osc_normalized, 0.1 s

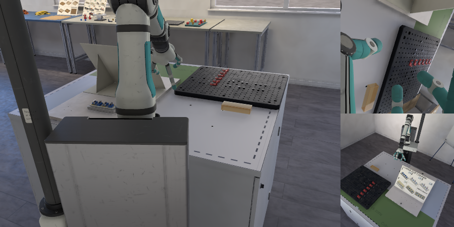R 671 -11 216, 67 -1 -74, 46 -78 43, 66, tips 0 -45 146, 112 -36 130, 23 32 146, -23 32 146, -112 -36 130. Base. Camera -578 -144 624, 89 9 -45, 8 -100 -4

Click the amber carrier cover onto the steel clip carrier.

[0.014, -0.145, -0.037, -0.050, 0.044, 0.042, 0.19, 0.000, 0.019, -0.006, -0.001, -0.006, 0.007, -0.018, -0.023, 0.000, 0.017, -0.021, -0.006, 0.000, 0.000, 0.000, 0.000, 0.000, 0.000]
